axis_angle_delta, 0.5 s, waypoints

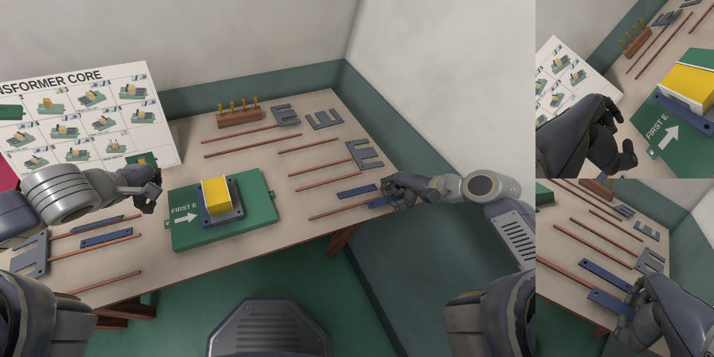R 428 -349 16, -8 19 -98, 95 31 -2, 8, tips 18 30 107, 18 62 108, 7 43 64, -10 41 57, -22 40 51. L 382 270 114, 1 0 -100, -100 0 -1, 17, tips 17 -25 106, 17 -70 108, 6 -43 74, -10 -41 66, -22 -39 59. Base. Head 0 55. Camera 104 0 593, 57 0 -82, 0 -100 0

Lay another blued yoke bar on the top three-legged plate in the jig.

right position: 0.1 0.0 0.6; rotation: 0.68 0.13 0.72 0.1; gripper: 0.0; thumb: 0.0 0.5 -0.3; index: 0.1 -0.7 -0.3; middle: 0.0 0.1 -0.1; ring: -0.1 0.1 -0.1; little: 0.0 0.1 -0.1
left position: 0.0 0.0 0.0; rotation: -0.18 0.49 -0.85 0.1; gripper: 1.7; thumb: 0.0 0.0 0.0; index: 0.0 0.0 0.0; middle: -0.1 0.0 0.0; ring: 0.0 0.0 0.0; little: 0.0 0.0 -0.1
base: 0.0 0.0 0.0
